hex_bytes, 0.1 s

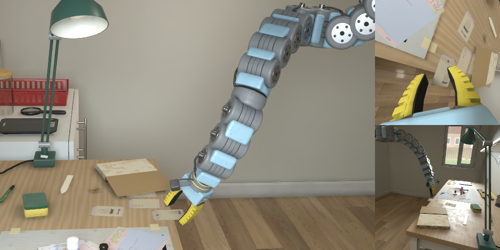R 4 709 1463, -43 83 36, -63 -56 53, 48. Base. Camera 741, 1 30 95, 100 -5 0

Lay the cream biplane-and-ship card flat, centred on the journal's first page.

7DA7D07E472680E804740800800800
